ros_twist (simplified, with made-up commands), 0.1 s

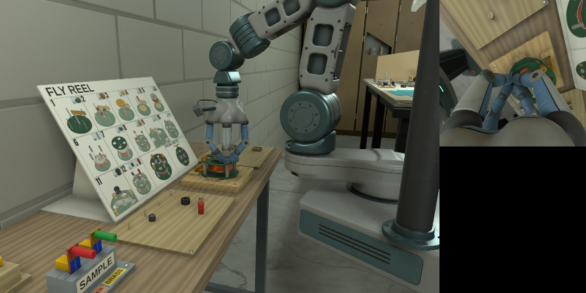R 404 164 74, 0 0 -100, 73 -68 0, 6, tips 0 -12 156, 12 0 156, 0 13 157, -13 0 156. Base. Camera -233 713 317, 75 -62 -25, -64 -77 -1

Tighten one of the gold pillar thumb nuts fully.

twist: {linear: {x: 0.002, y: 0.001, z: 0.018}, angular: {x: 0.00, y: 0.00, z: 0.00}}
gripper: {position: 0.000}
thumb: {thumb_x: 0.000, thumb_y: -0.051, thumb_z: 0.054}
index: {index_x: 0.070, index_y: 0.000, index_z: 0.075}
middle: {middle_x: 0.000, middle_y: 0.065, middle_z: 0.068}
ring: {ring_x: -0.063, ring_y: 0.000, ring_z: 0.066}
cmd_vel: {linear: {x: 0.000, y: 0.000}, angular: {z: 0.00}}
